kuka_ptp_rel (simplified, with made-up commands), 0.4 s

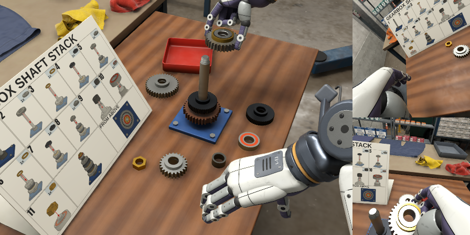R joints 80 70 -67 106 -115 65 -101, 616 -337 948, 26 43 -87, 86 -52 0, 49, tips 15 2 125, 16 89 126, 6 45 62, -10 43 56, -22 42 51. L joints 76 36 -58 115 52 -102 63, 543 120 929, 0 0 -100, -100 0 0, 96, tips 15 12 123, 21 -106 124, 4 -106 125, -13 -107 122, -28 -104 102. Torso joints 546. Base. Camera 600 469 1435, 11 -72 -69, -99 -16 0

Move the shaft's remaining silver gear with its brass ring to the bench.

R: PTP_REL {A1 -10.23, A2 7.60, A3 -3.29, A4 0.68, A5 -2.73, A6 -14.69, A7 -1.15}
R: GRIP(33.9)
